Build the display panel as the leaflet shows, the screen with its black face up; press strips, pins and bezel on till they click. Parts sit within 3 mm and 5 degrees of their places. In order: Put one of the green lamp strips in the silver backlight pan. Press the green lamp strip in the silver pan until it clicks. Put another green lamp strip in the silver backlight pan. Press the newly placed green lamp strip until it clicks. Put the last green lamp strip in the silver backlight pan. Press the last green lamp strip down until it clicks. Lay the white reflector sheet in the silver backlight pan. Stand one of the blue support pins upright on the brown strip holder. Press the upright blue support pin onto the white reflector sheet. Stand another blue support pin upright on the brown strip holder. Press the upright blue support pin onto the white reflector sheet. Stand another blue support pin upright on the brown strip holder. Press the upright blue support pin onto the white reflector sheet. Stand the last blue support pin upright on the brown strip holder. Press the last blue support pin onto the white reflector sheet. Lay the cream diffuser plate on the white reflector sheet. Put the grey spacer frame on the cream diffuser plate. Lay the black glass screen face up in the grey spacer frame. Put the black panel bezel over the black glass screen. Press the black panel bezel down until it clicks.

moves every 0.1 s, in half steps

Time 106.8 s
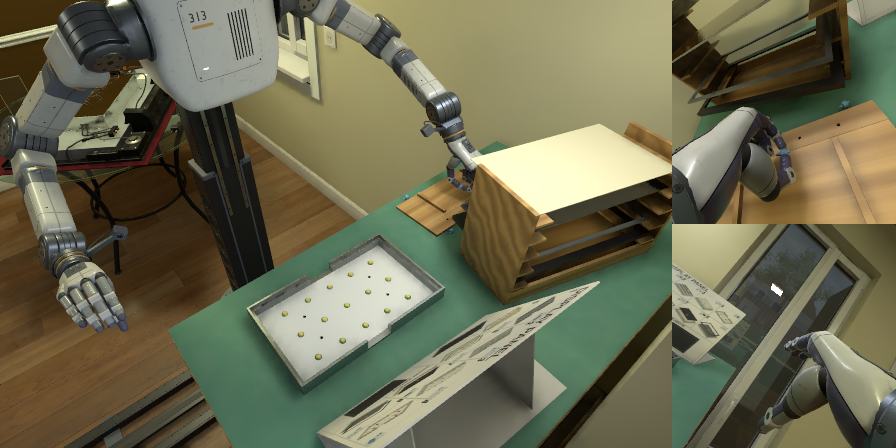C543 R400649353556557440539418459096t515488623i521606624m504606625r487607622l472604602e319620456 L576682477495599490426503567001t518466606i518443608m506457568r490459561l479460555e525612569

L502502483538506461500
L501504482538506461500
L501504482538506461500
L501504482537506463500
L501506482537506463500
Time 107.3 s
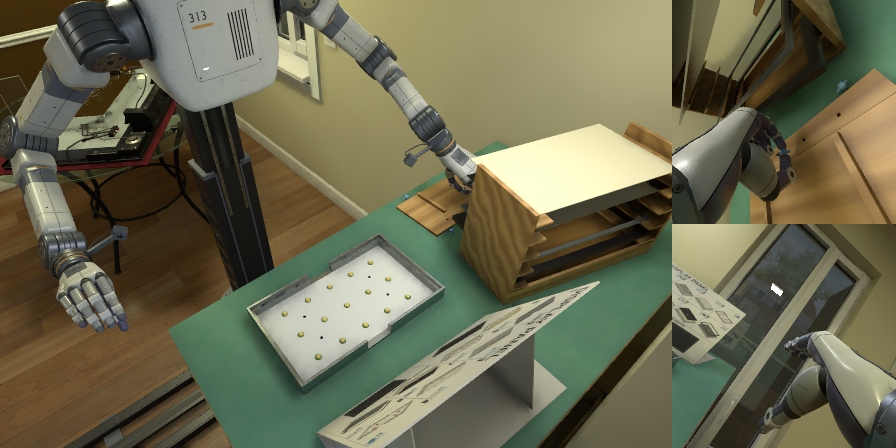C543 R400649353556557440539418458096t515488623i521606624m504606625r487607622l472604602e319620456 L578682473528594521431505572001t518466606i518443608m506457568r490459561l479460555e522623559

L501508482538506461500
L502508483538506461500
L502508483538508461500
L500514484538508464500
L500524484535506467500
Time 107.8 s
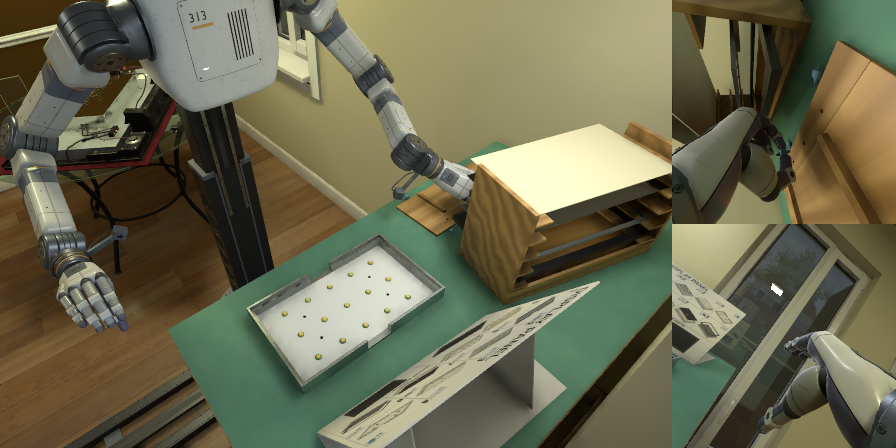C543 R400649353556557440539418458096t515488623i521606624m504606625r487607622l472604602e319620456 L579683470557568546436502577001t518466606i518443608m506457568r490459561l479460555e519632546

L502526486529504472500
L501520492518504481500
L499512496508502491500
L500506500
L500502500e506496498
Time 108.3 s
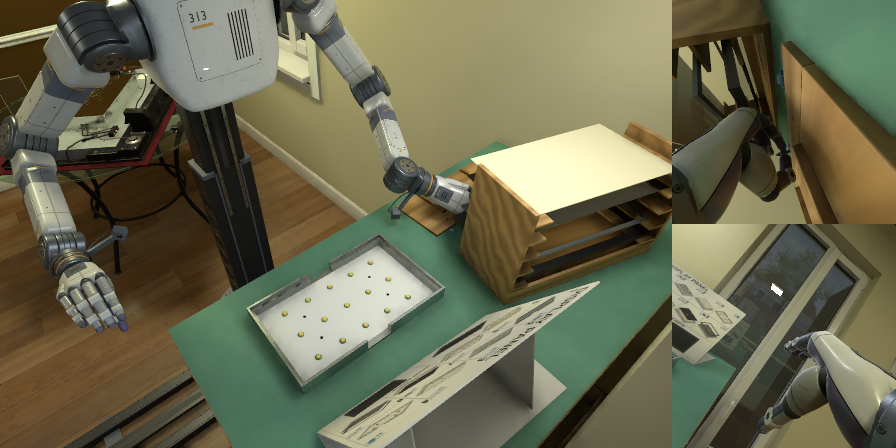C543 R400649353556557440539418458096t515488623i521606624m504606625r487607622l472604602e319620456 L580687468567551553438500579001t518466606i518443608m506457568r490459561l479460555e517635539

hold
hold
L500502500500500500500
L501502502
L501504502
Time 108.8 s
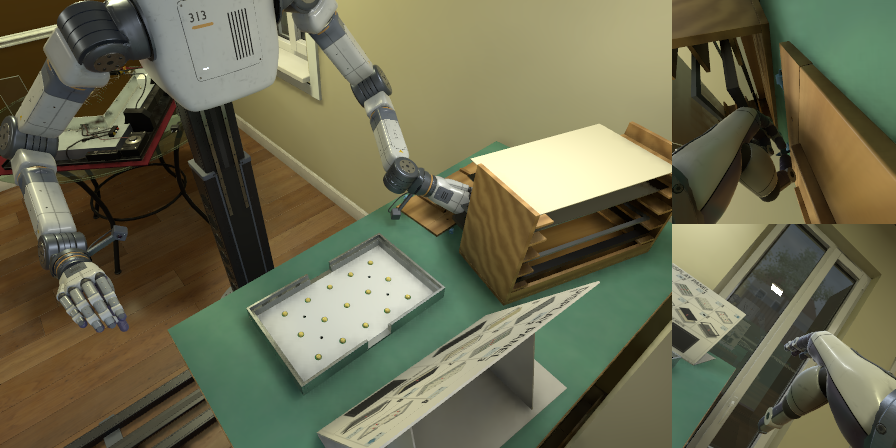C543 R400649353556557440539418458096t515488623i521606624m504606625r487607622l472604602e319620456 L580687468567551553438500579001t518466606i518443608m506457568r490459561l479460555e518635539

L501506502
L500508500
L499508498
hold
L500502500
